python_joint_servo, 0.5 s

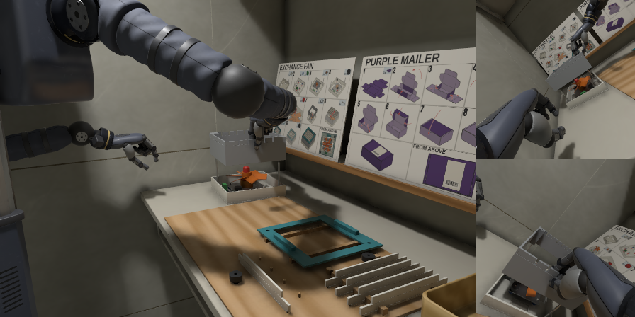R joints 13 61 -24 94 112 -39 -61, 528 -303 981, 26 31 -91, 60 69 41, 0, tips 15 41 123, 23 53 125, 6 54 125, -10 43 56, -22 42 51. L joints -25 9 -33 123 -17 -29 10, 370 -5 929, 47 -24 -85, -76 39 -53, 12, tips 15 -28 124, 15 -66 125, 6 -44 74, -10 -40 66, -21 -40 59. Torso joints 821. Base. Camera -427 -875 1189, 81 54 -22, 55 -83 -3
right.servo_j([0.224, 1.063, -0.426, 1.642, 1.950, -0.680, -1.067])
right.gripper.move(0.000)
right.move_thumb(0.015, 0.041, 0.123)
right.move_index(0.023, 0.053, 0.125)
right.move_middle(0.006, 0.054, 0.125)
right.move_ring(-0.010, 0.043, 0.056)
right.move_little(-0.022, 0.042, 0.051)
left.servo_j([-0.441, 0.149, -0.573, 2.155, -0.291, -0.510, 0.181])
left.gripper.move(0.012)
left.move_thumb(0.015, -0.028, 0.124)
left.move_index(0.015, -0.066, 0.125)
left.move_middle(0.006, -0.044, 0.074)
left.move_ring(-0.010, -0.040, 0.066)
left.move_little(-0.021, -0.040, 0.059)
torso.move(0.821)
base.move(0.000, 0.000, 0.000)

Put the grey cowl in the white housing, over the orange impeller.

right.servo_j([0.207, 1.010, -0.444, 1.572, 1.988, -0.670, -1.177])
right.move_thumb(0.024, 0.087, 0.091)
right.move_index(0.017, 0.027, 0.110)
right.move_middle(0.004, 0.027, 0.105)
right.move_little(-0.021, 0.042, 0.051)
left.servo_j([-0.442, 0.149, -0.572, 2.155, -0.292, -0.508, 0.181])
left.move_thumb(0.015, -0.029, 0.124)
left.move_ring(-0.010, -0.040, 0.065)
